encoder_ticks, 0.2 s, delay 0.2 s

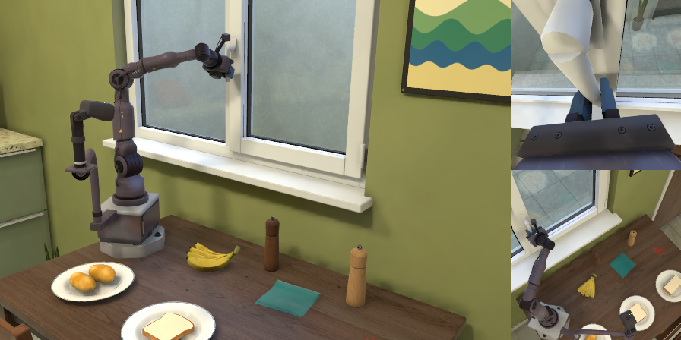R joints 30 -11 34 85 64 74 -66, 323 206 631, 33 84 -43, 93 -36 0, 17. Camera 680 -1630 802, -13 95 -28, 99 14 2
2392,1926,2429,3020,2774,2890,1297,17

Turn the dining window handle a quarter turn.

2394,1935,2432,2994,2703,2823,1146,1
